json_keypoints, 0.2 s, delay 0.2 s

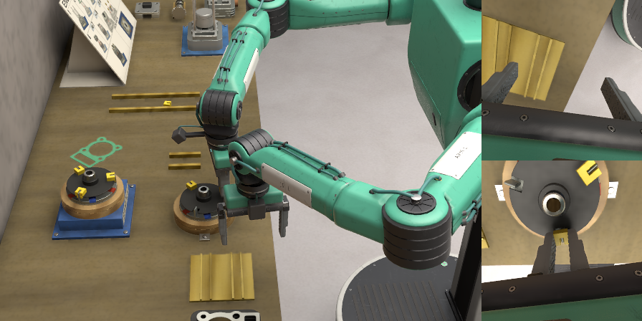R 606 93 74, -1 0 -100, 11 -99 0, 17. L 556 263 84, 0 0 -100, -99 -10 0, 110. Camera 656 1341 1082, -6 -80 -60, -100 8 -1
{"right": {"points": [607.5, 92.3, 193.5, 604.1, 111.1, 73.6, 608.3, 74.4, 73.4]}, "left": {"points": [556.6, 263.3, 203.9, 491.6, 256.3, 84.2, 620.6, 269.8, 83.6]}}

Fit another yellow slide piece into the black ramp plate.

{"right": {"points": [607.1, 92.0, 182.9, 604.1, 107.9, 62.9, 607.6, 77.1, 62.8]}, "left": {"points": [556.2, 263.1, 204.2, 491.2, 256.2, 84.5, 620.2, 269.7, 83.9]}}
